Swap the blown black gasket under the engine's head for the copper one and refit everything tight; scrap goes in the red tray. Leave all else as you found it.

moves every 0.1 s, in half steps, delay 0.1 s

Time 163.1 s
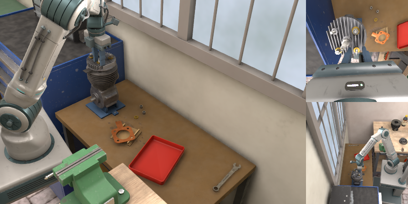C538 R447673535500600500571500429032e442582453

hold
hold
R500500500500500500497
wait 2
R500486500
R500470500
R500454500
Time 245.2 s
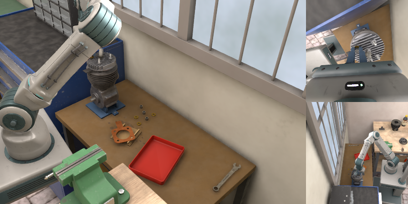C538 R438671546501600500586500551012e464600462

R500496496502384501500
R501496496499384502500
R501496496500382500500e536560518
R501496496500382500500
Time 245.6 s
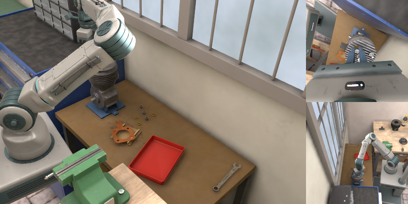C538 R438671546500600500521500598012e473612465

R501496496500382500500
R501496496500390500510e523552518
R501496496500428500500
R499500497499478502500
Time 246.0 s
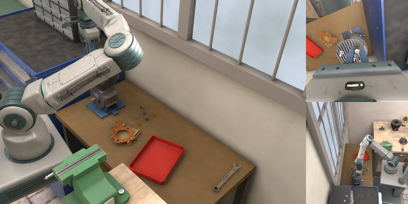C538 R438670546501600500443500582022e478623468

R497502501500540500500
R498500499500588500500e482460486
R498500499498612499500
R498500499497616501500e472446485
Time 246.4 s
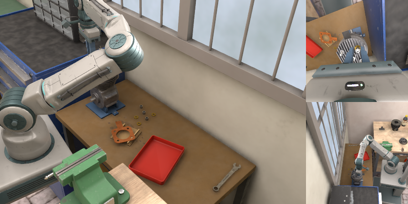C538 R438670545500600500449500586022e478621467

R499500502500618500500
R500500500500618500500e466444482
R500500500500618500500
R500500500500616500500e459446488
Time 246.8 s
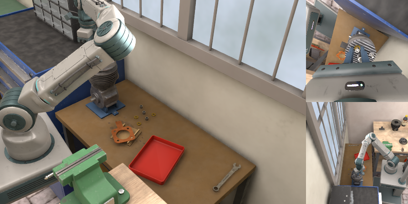C538 R438670545500600500528500596022e471609464

R500498500498616499500
R498498499497616501500e451446494
R500500500500618500500
R500500500500618500500e444450495
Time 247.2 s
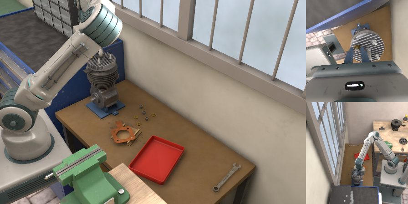C538 R438670545500600499589500545022e462597462

R500500500500616500500
R499500502500616500500e441456503
R500500500500616500500
R500500500500616500500
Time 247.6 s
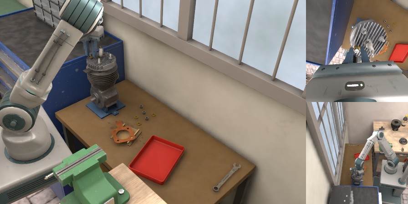C538 R438670545500600500589500455022e449587462

R500500500500616500500e439466508
R499498502499616502500
R500500500499618502500
R500500500498618499500e448480512
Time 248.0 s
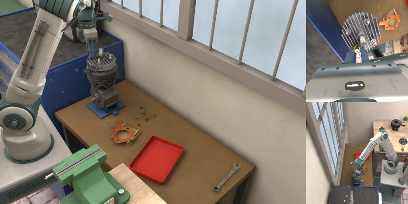C538 R438670545500600500528500404022e437580463

R498500499498616499500
R502500501500616500500
R502498501500616500500e467488508
R500500500500616500500
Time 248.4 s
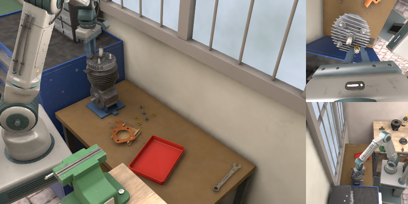C538 R438670545500600500448500415022e426576466

R503500499500616500500
R500500500498610499500
R498500499498572499500
R500500500
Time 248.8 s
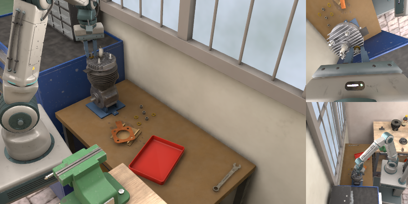C538 R438670545500600500402500478022e420574467

hold
R500500500500500500478
R500500500
hold
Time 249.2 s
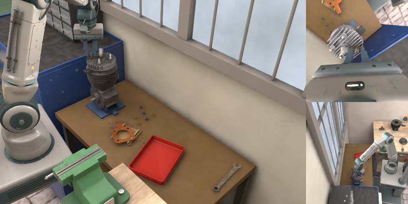C538 R438670545500600500400500491013e420574468

hold
hold
hold
R500500500502454501500e516504493
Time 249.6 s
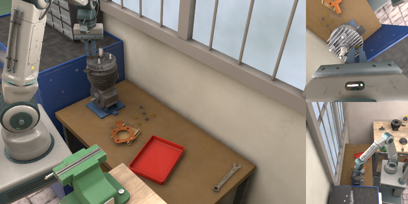C538 R438670545500600499400500491012e420574468

R500500500502408501500
R500500500502384501500
R500500500502384501500e530506490
R500500500502382501500
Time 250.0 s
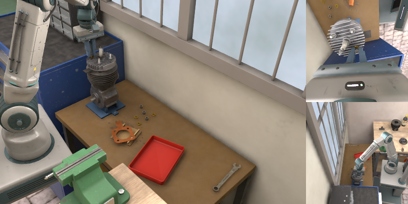C538 R438670545500600500424500435012e423575467

R500500500502382501500
R500500500502384501500e544516487
R501500498502384501500
R501500498502384501500e556524488
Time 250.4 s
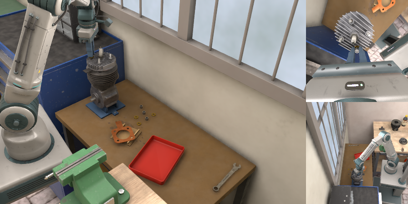C538 R438670545500600500495500400012e430577465

R501500498502382501500
R499500497502382501500e564532491
R499498497500384500500
R499498497499384502500e567544494
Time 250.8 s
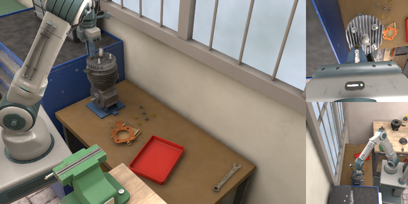C538 R438670546501600500571500429012e442583462

R499498497502384501500
R499498497502382501500e567552498
R499498497500382500500
R499498497499384502500
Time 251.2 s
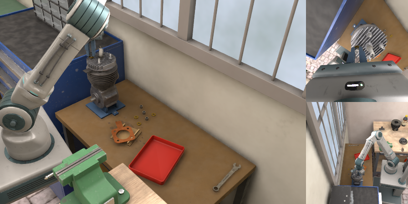C538 R438670546501600500600499504012e455592461

R499498497500384500500e555558507
R500498496502384501500
R500498496501382503500
R500498496500382500500e544560513
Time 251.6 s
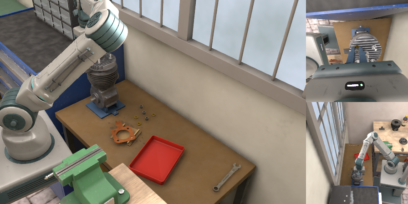C538 R438670546500600500566500576012e466603463

R501498496500382500500
R501496496500384500500e537560516
R501496496500384500500
R501496496500384500500e529558518
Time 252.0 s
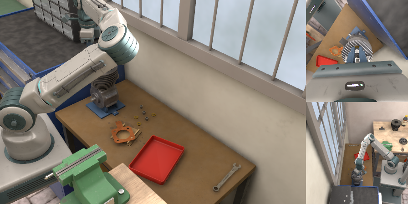C538 R438670546500600500489500599012e475615466

R501496496500390500510
R501496496500428500500
hold
hold
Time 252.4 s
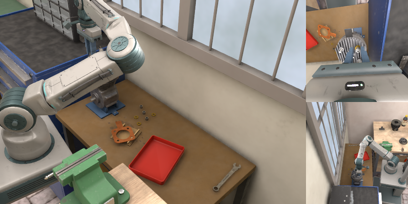C538 R438670545500600500433500574022e479624469

R498502499500508500500
R498502499500546500500
R498500499500588500500e484462485
R500498500499612502500
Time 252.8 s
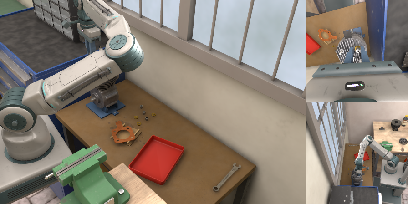C538 R438670545500600500449500586022e478623468

R500500500499616502500e474450484
R500500500498616499500
R498500499498616499500e465444486
R500498500500618500500
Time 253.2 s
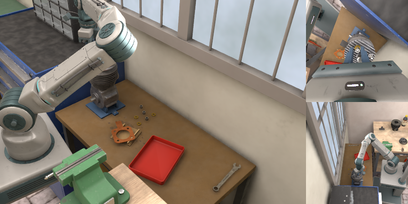C538 R438670545500600500518500598022e473612465

R500500500500618500500e458446486
R500500500500618500500
R499500502500616500500e451446494
R500500500500616500500
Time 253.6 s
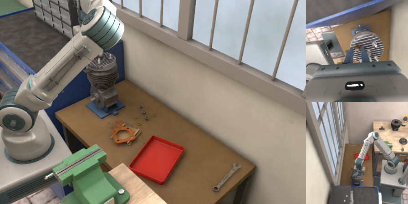C538 R438670545500600500590500544022e464600462

R500500500499616502500e445448498
R500500500497618501500
R499500502497616501500e438456504
R499500502500616500500e438458504
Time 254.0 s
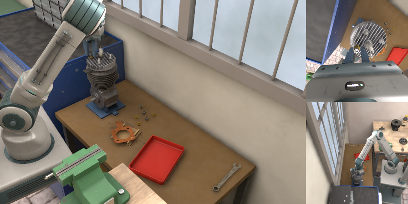C538 R438670545500600499593500464022e452589462

R500500500500616500500
R501498498500616500500e437464508
R498500499498616499500
R500500500498618499500e444476511
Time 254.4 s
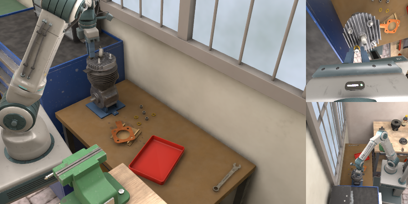C538 R438670545500600500538500407022e439581463

R500500500500618500500
R502500501500616500500e458484509
R500500500500616500500
R500500500500616500500
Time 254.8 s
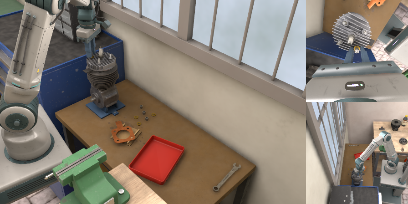C538 R438670545500600500457500410022e429577465

R500498500500616500500e469492507
R500498500498616499500
R502500501497610501500
R500500500500572500500
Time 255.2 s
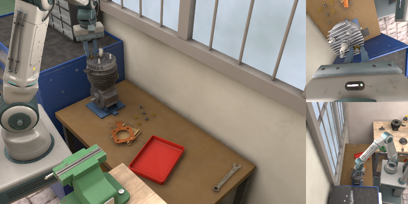C538 R438670545500600500408500460022e422575467

hold
R501500498500504500500
R500500500500500500478
hold
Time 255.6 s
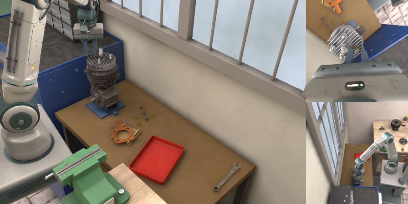C538 R438670545500600500400500491022e420574467

hold
hold
hold
hold
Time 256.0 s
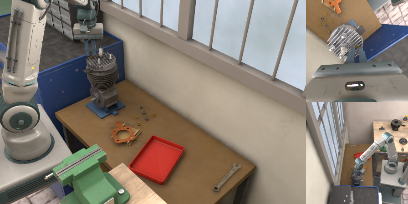C538 R438670545500600500400500491012e420574467

R500500500500454500500
R500500500500408500500e524506494
R500500500500384500500
R500500500502384501500
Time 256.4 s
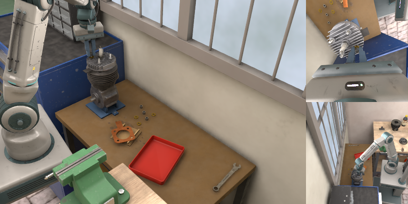C538 R438670545500600500412500452012e422575467

R500500500502382501500e534510490
R501500498500382500500
R501500498500384500500e547516490
R498500499500384500500
